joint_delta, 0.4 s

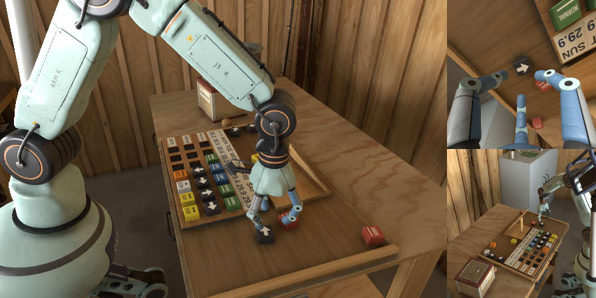R joints 24 20 105 6 46 -55, 416 -187 93, 0 1 -100, 89 46 0, 52, tips 0 -34 147, 29 17 147, -29 17 147. Torso joints 211. Base. Camera 200 -645 586, 21 82 -53, 96 -27 -4

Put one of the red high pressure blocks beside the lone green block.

R444565399482526590499t500500500i500500500m500500500 B500500500
